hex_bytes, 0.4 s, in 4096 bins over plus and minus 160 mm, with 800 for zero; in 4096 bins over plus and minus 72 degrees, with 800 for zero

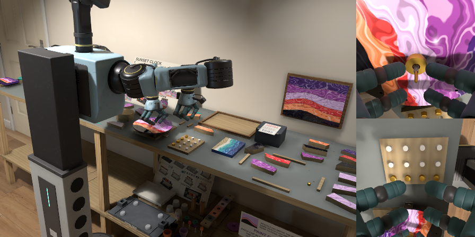R 55 523 1268, 0 100 0, -57 0 -82, 19, tips 19 -18 110, 19 17 109, -19 17 109, -19 -17 109. L -92 606 1389, 10 99 -14, 80 0 60, 20, tips 19 18 109, 19 -18 109, -19 -18 109, -19 18 109. Base. Camera 649, 1 38 93, 100 -4 0

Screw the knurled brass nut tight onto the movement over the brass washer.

800800800800800800D588008008008008008008008008008008008008098088097FA8037CFD1B800800800800800800800800800800800800800800800
